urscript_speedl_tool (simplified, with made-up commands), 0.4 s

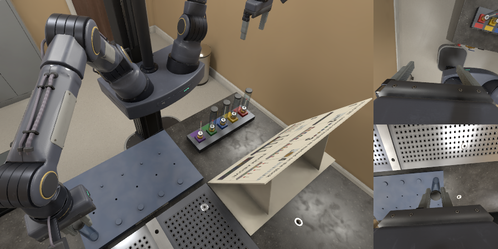R -252 538 145, 0 100 0, -82 0 -58, 25. L 263 425 847, 0 100 0, -74 0 -67, 110. Base. Camera 664, 0 77 64, 100 0 0

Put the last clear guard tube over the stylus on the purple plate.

right: speedl(in_tool([-0.035, -0.159, -0.098, 0.00, 0.00, 0.00]), a=5)
right: rq_move(255)
left: speedl(in_tool([0.000, -0.001, 0.000, 0.00, 0.00, 0.00]), a=5)
left: rq_move(0)
set_base([0.000, 0.000, 0.000])
